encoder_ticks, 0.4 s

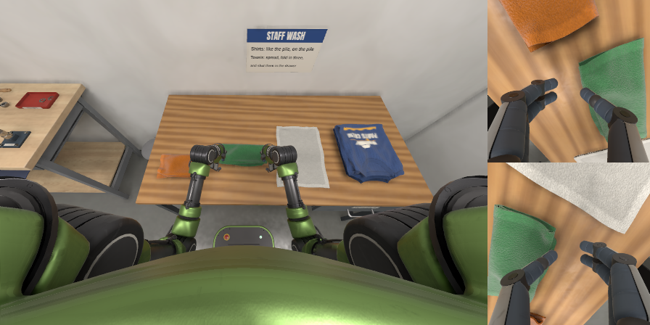R joints -12 -7 116 11 -68 162, 475 -122 899, 5 0 -100, -88 -48 -5, 34, tips 0 -26 146, 12 25 147, -12 25 147. L joints -11 -7 116 11 -68 162, 480 123 899, 6 0 -100, 88 -48 5, 34, tips 0 26 146, 12 -25 147, -12 -25 147. Torso joints 678. Base. Head 0 63. Camera 96 0 1663, 45 0 -89, 0 -100 0
1916,1967,3371,2174,1276,3894,34,0,-26,146,12,25,147,-12,25,147,1920,1973,3365,2176,1279,3890,34,0,26,146,12,-25,147,-12,-25,147,678,0,0,2048,2047,2765

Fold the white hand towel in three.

1916,1968,3374,2174,1270,3895,34,0,-26,146,12,25,147,-12,25,147,1920,1975,3367,2176,1273,3891,34,0,26,146,12,-25,147,-12,-25,147,678,0,0,2048,2047,2765
